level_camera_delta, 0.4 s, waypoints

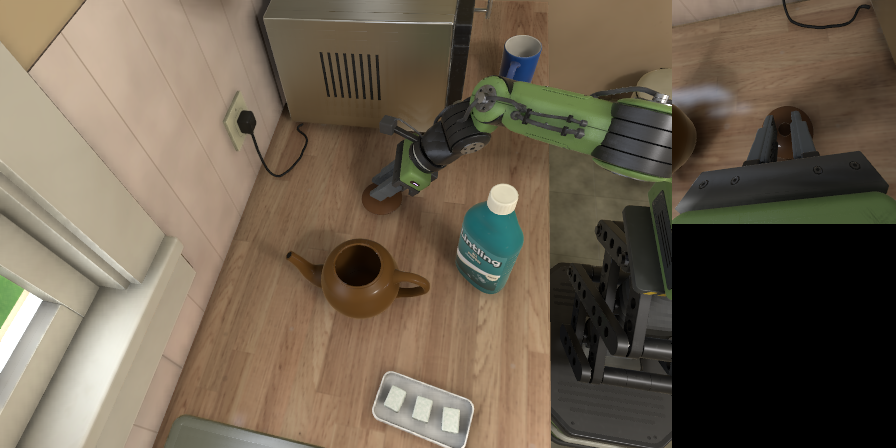R -4 733 540, -63 77 10, 16 0 99, 23. Camera 1653, -10 84 53, 99 12 0

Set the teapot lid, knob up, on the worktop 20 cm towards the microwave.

R499502500500500500527
